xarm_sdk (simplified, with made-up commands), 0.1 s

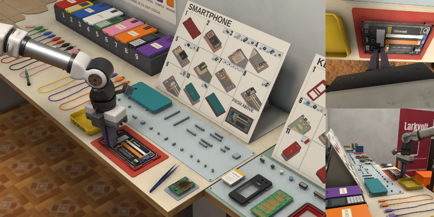R 660 -46 25, 2 -2 -100, 0 -100 2, 7. Camera -232 -897 949, 67 49 -56, 57 -82 -5
arm.set_servo_cartesian([660.0, -45.6, 24.6, 178.8, -1.4, 0.2])
arm.set_gripper_position(56)

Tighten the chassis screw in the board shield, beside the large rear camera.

arm.set_servo_cartesian([659.9, -45.7, 23.4, 178.7, -1.1, 1.3])
arm.set_gripper_position(57)
